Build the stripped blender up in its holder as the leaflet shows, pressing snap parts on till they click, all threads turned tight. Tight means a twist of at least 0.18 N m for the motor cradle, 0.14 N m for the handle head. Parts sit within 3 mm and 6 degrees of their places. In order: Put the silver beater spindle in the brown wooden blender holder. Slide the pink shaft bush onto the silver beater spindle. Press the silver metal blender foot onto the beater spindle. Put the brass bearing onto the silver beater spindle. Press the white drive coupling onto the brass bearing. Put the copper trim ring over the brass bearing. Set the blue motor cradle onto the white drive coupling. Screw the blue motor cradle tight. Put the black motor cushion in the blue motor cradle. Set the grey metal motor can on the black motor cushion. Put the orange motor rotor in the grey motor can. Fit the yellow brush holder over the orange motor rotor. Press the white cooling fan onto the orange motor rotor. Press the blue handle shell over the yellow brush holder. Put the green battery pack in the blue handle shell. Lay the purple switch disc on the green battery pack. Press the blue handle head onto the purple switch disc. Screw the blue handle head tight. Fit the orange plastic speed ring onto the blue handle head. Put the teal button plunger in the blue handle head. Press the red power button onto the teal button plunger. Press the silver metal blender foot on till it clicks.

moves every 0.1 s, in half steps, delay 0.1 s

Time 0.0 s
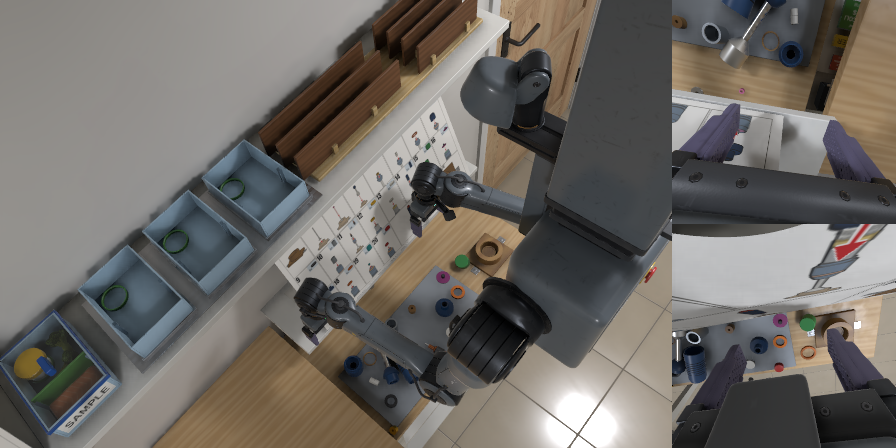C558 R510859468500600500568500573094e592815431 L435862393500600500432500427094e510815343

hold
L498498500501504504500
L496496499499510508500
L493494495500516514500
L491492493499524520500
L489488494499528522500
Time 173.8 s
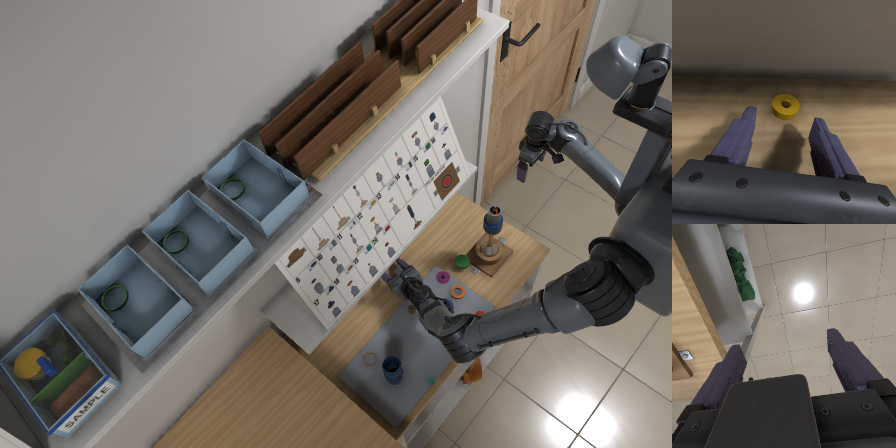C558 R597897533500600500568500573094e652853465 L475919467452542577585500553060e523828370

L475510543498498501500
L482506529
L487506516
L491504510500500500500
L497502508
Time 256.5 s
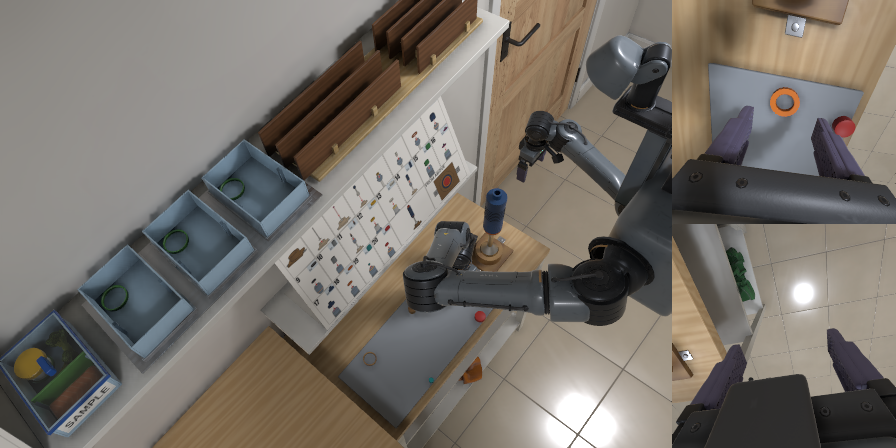C558 R597897533500600500568500573094e652853465 L529906439500600500573500432067e504789387

L501550497
L500548500500498500500
L500540500
L500532500
L499526498
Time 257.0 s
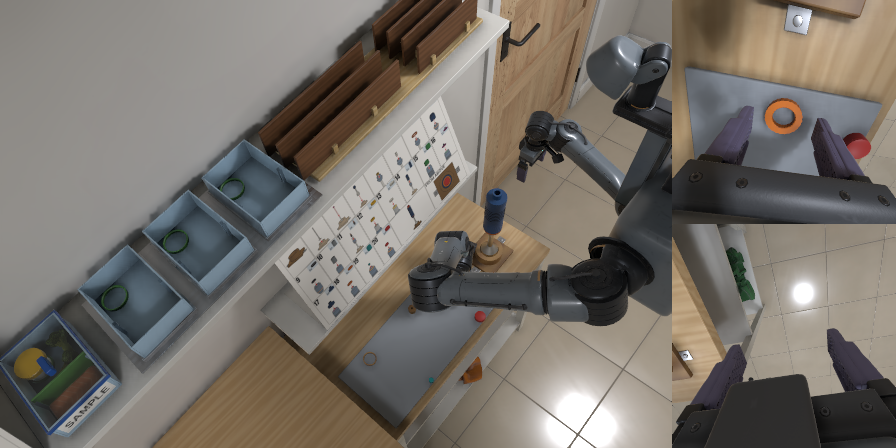C558 R597897533500600500568500573094e652853465 L529919439500600500574500432067e507798389

L501518497
L500512500
hold
L500502500
L500502500500500500460
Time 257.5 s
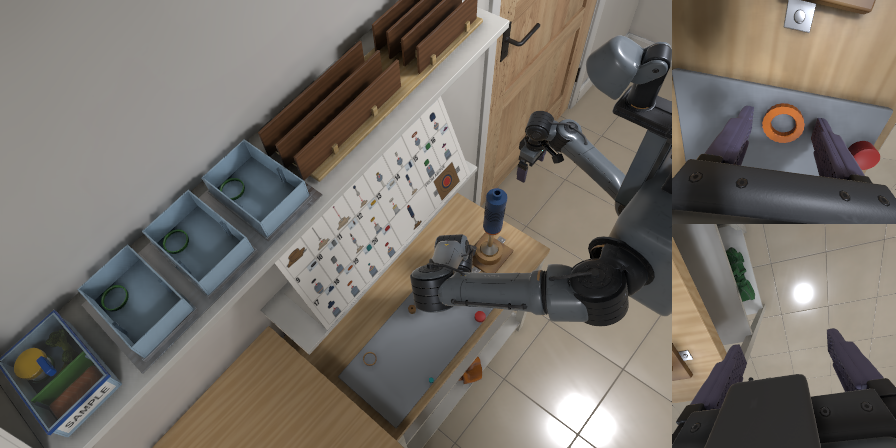C558 R597897533500600500568500573094e652853465 L529922438500600500574500432067e508799390

L500500500500500500460
L500500500500500500460
L500500500500500500460
L500500500500500500460
L500500500500500500490
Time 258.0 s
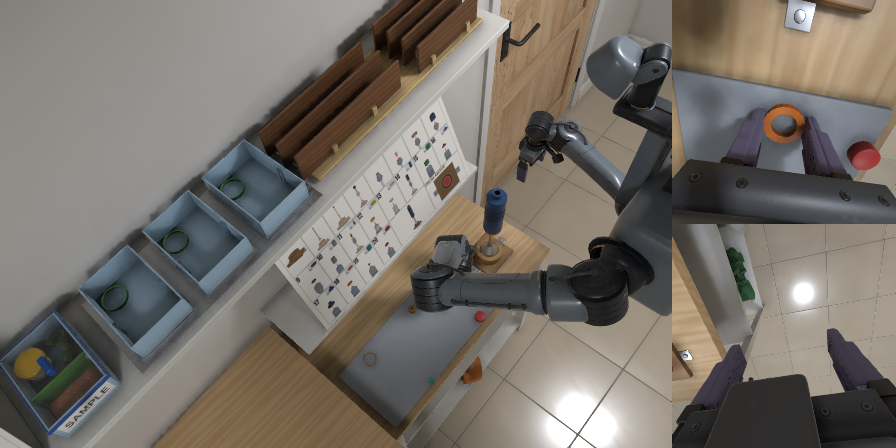C558 R597897533500600500568500573094e652853465 L529922438500600500574500432043e508799390

L500500500500500500490
L500500500500500500490
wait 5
L500488500
L500472500
L501448502500504500500
L502426504500506500500
L502410506500510500500
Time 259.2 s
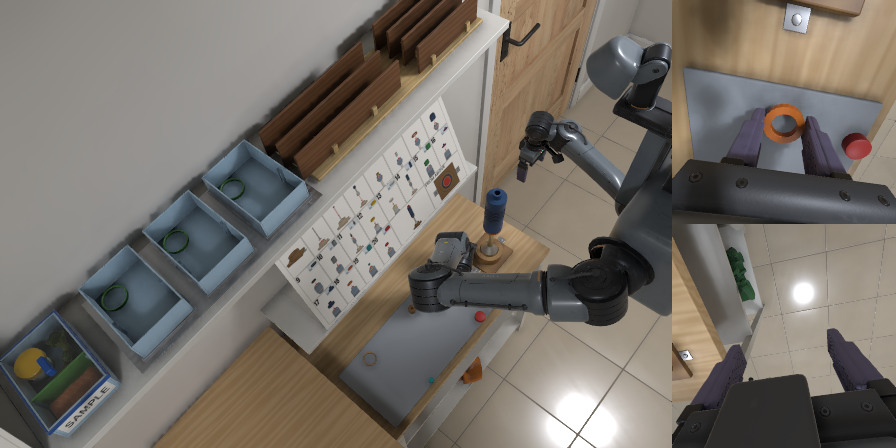C558 R597897533500600500568500573094e652853465 L529915439500600500573500431043e506796388

L503400507499512498500
L505396507497512499500e486434493
L505396507498512501500e490434498
L506396508498514501500e491434495
L507398506499514498500e495438493
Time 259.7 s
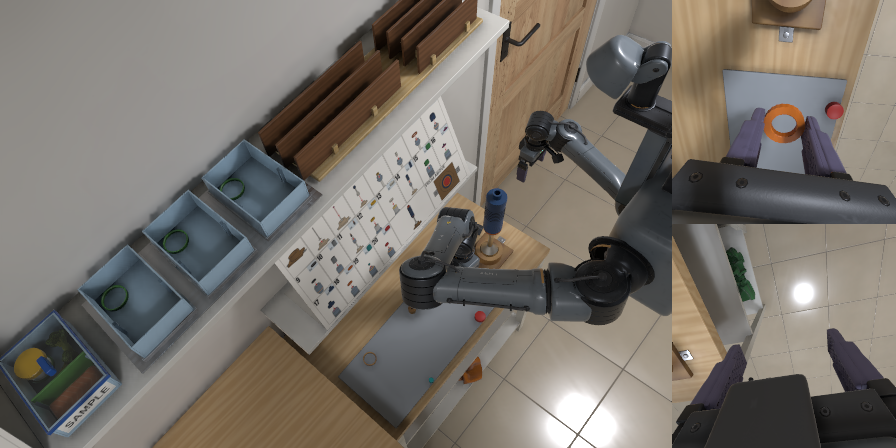C558 R597897533500600500568500573094e652853465 L530888440500600500565501424043e502779385

L506396508499512498500
L506396508500512500500
L506398508498514501500
L505398507497514499500e511416500
L506396508499512498500e519396499
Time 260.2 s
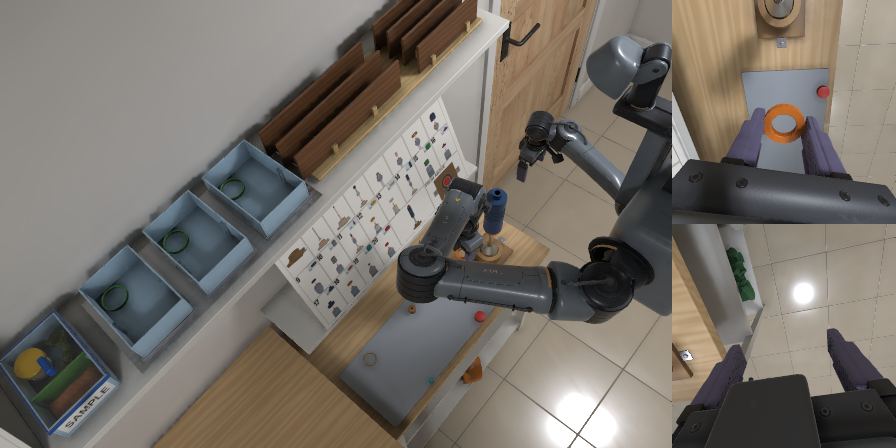C558 R597897533500600500568500573094e652853465 L532859442500600500555501416043e501762382

L506396510500512500500e522404495
L514400518500514500500e525420503
L523408529499516498500e534422518
L536430550497516499500e536436545
L551454570500516500500e536460571
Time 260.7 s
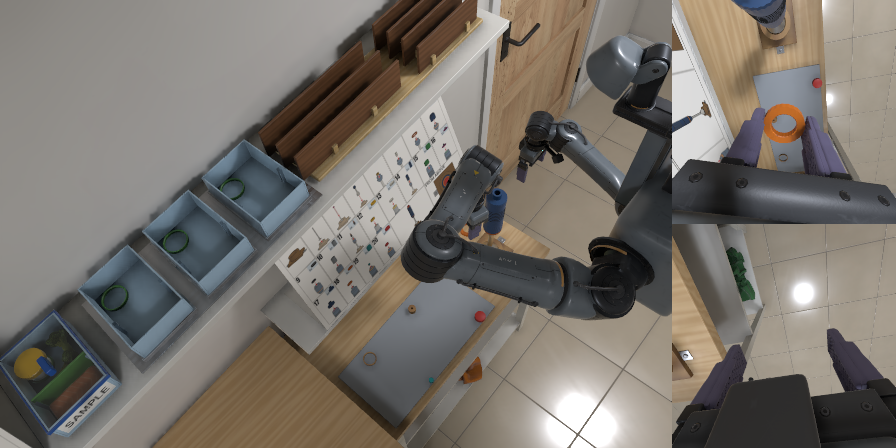C558 R597897533500600500568500573094e652853465 L535832447500600500543500410043e508737383

L562478580500516500500
L561494579500514500500
L551502565502510499500
L537500547502506499500
L519500525
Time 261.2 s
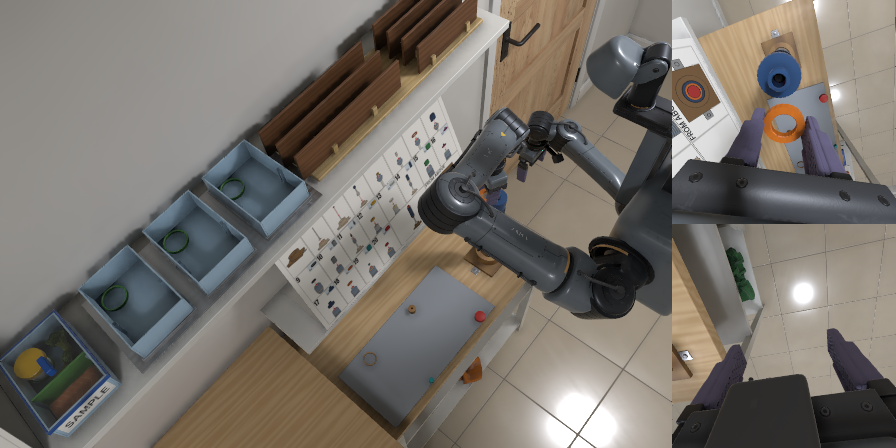C558 R597897533500600500568500573094e652853465 L550826466500600500531500405043e517732404

L503500507500502500500
hold
hold
hold
hold
L512504502
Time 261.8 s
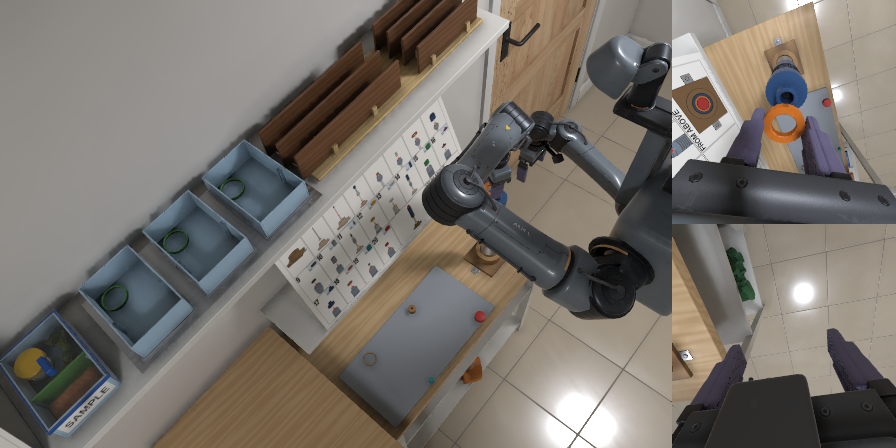C558 R597897533500600500568500573094e652853465 L552825469500600500529500404043e519732407

L522508506
L523518508
L518526506
L508526503
L503520501
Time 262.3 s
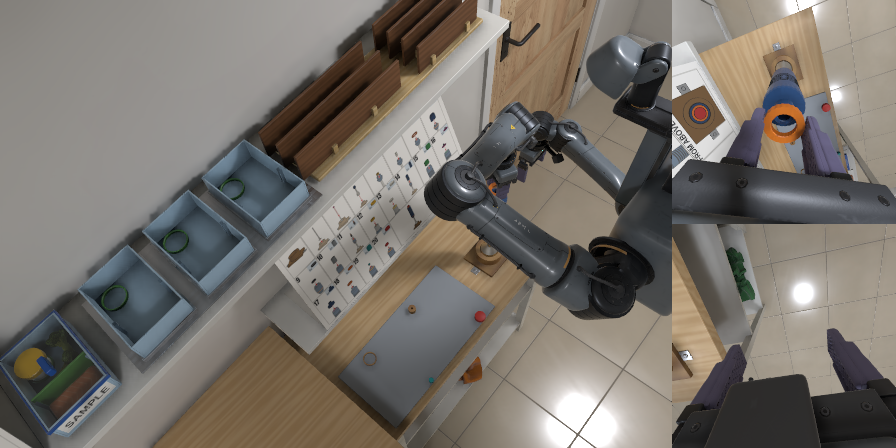C558 R597897533500600500568500573094e652853465 L556829471500600500529500404043e520734411

L500516500
L500516500501500502500
L500518500
L500516500
L500512500
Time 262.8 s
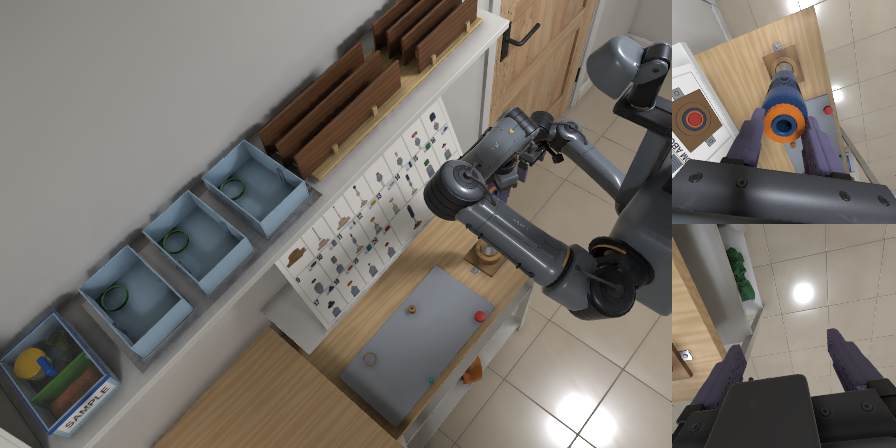C558 R597897533500600500568500573094e652853465 L557834471499600500529500404043e520737413

L500508500
L500506500
hold
hold
L500502500500500500515
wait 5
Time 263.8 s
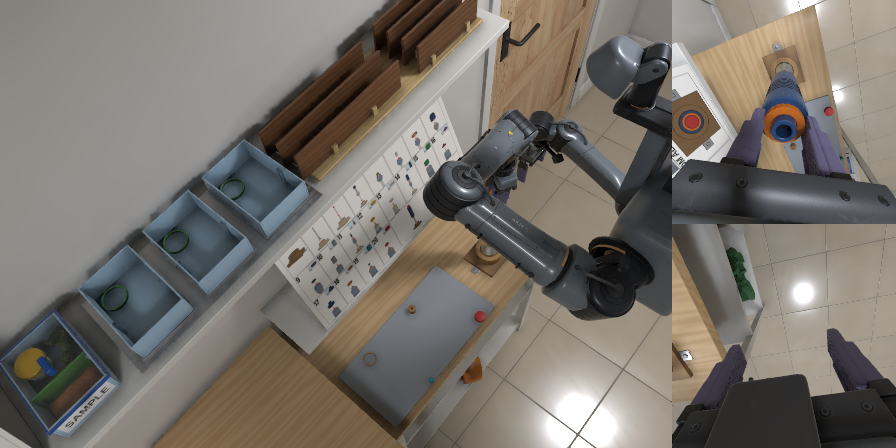C558 R597897533500600500568500573094e652853465 L557836471500600500529500404043e520738414

hold
hold
hold
hold
L500492500
L500480500
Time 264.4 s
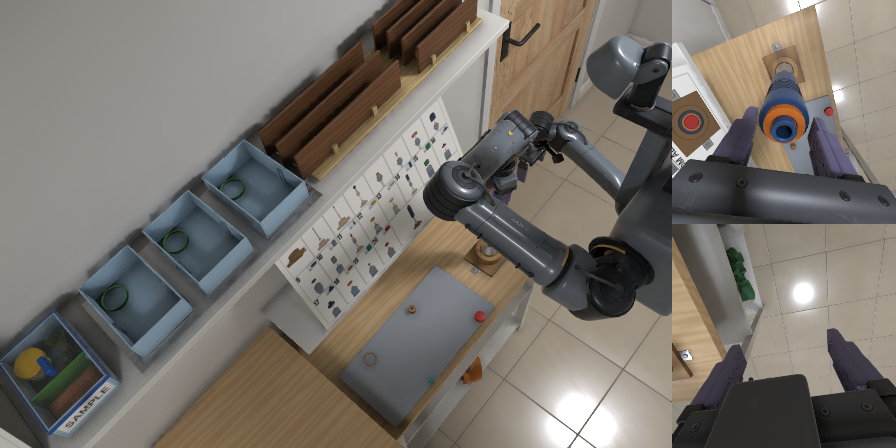C558 R597897533500600500568500573094e652853465 L557836471499600500529500404058e520738414

L499464498
L498448496500498500500e507464480
L488450477500492500479
L470466443500484500500
L456488421500476500500
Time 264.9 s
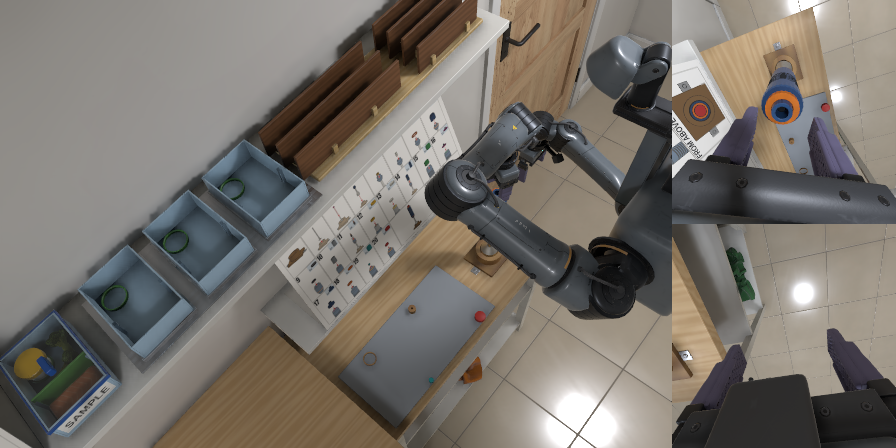C558 R597897533500600500568500573094e652853465 L556826469499600500532500405058e520732408

L453506413500472500500
L456524415499472498500
L457542418499472498500
L459556422498472501500
L461562427498472501500e474536437
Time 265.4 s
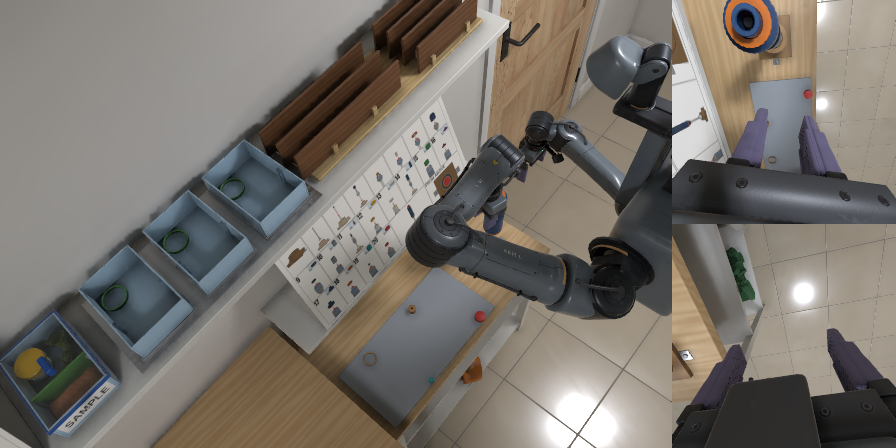C558 R597897533500600500568500573094e651853465 L543830446500600501555500416037e509736385

L462566431500472500500
L462566431500474500500
L462568431500474500500
L462566431500474500500
L464566430500472500500
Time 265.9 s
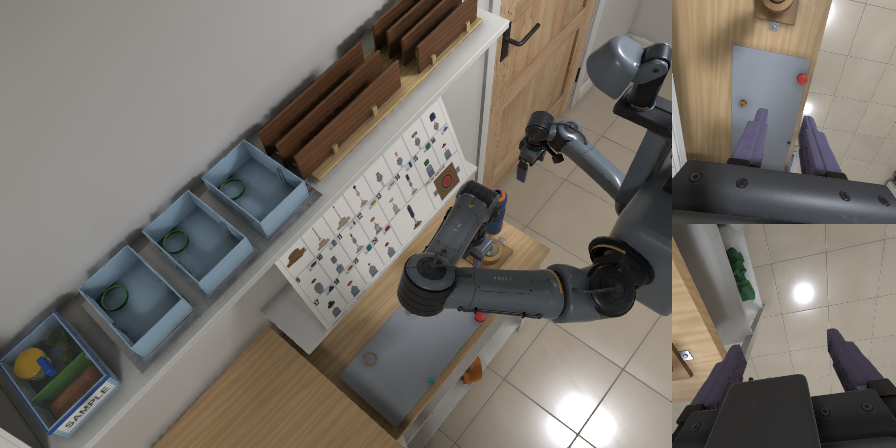C558 R597897533500600500568500573094e652853465 L533848427500600500575500433037e502749367

L463566431500472500500
L463568431499474503500e505560420
L463568431499474503500e512564421
L464566430500472500500e521556415
L462566431500472500500e525548420
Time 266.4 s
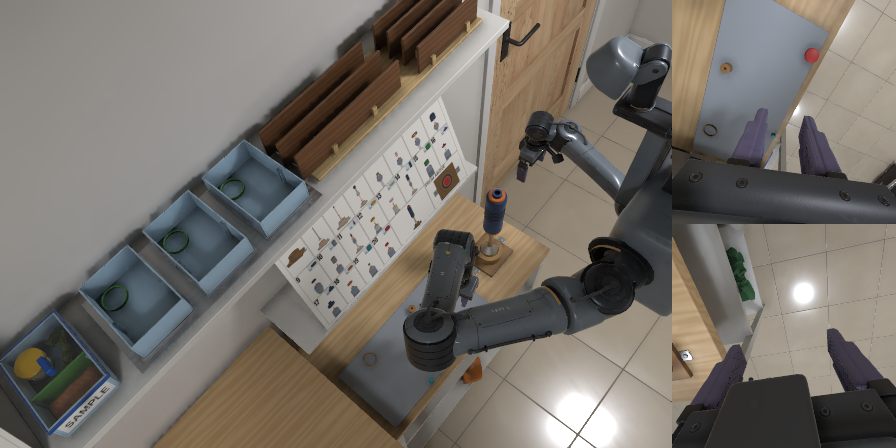C558 R597897533500600500568500573094e651854465 L523866407500600500589500455037e503765345

L462566431500474500500e530542427
L463566433500474500500
L462566431501474502500
L463566431501472502500
L462568429500472500500
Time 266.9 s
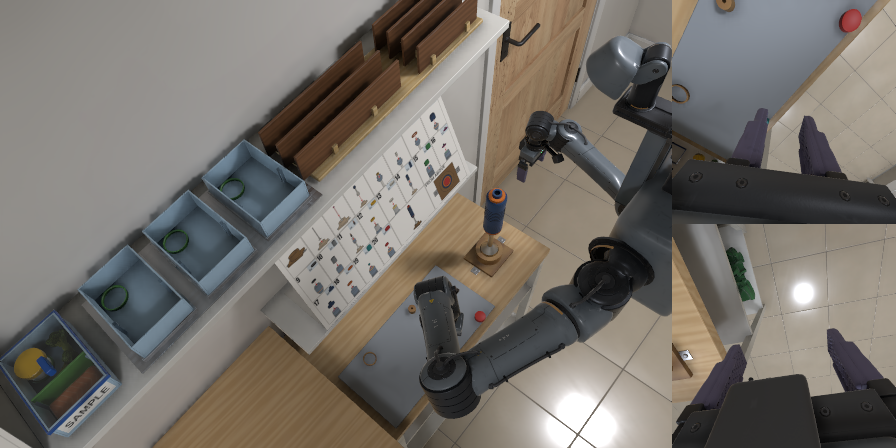C558 R597897533500600500568500573094e651854465 L512885388500600500598500479037e511775327

L463566433500474500500
L468558440501476502500e517514478
L474544453501482502500e512514486
L483528470500490500500e507508491
L492510490
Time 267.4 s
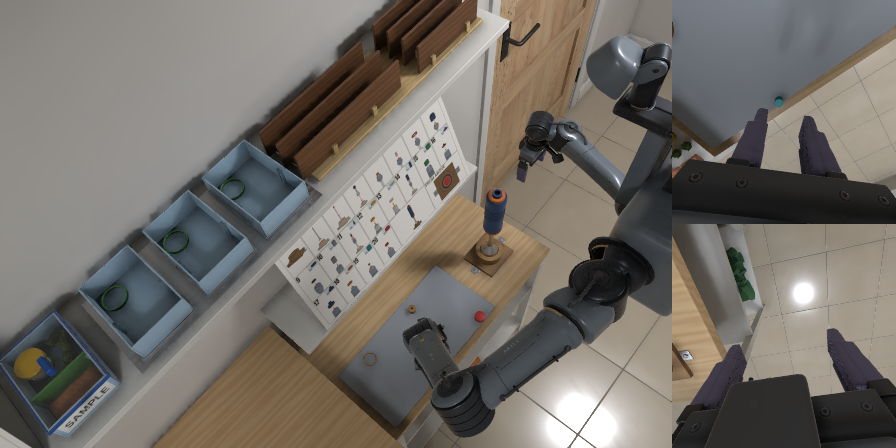C558 R597897533500600500568500573094e651853465 L504901371500600500600500502037e515779320

L499502498500498500500
hold
hold
L501516502
L502534504
